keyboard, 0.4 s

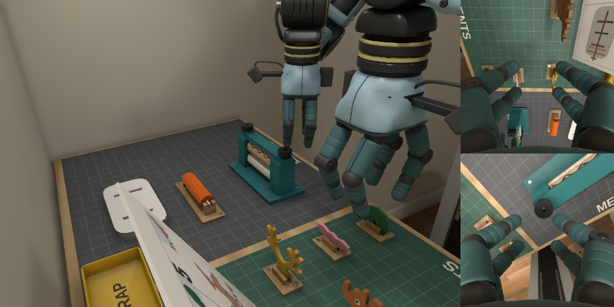R 116 266 581, 0 100 0, 13 0 99, 35, tips 19 -26 131, 19 25 131, -19 25 131, -19 -25 131. L 147 216 319, 1 100 0, -89 0 -46, 40, tips 19 28 131, 19 -28 131, -19 -28 131, -19 28 131. Base. Camera 411, -1 46 89, 100 3 0

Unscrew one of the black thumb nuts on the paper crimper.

R> f27 w6 q2
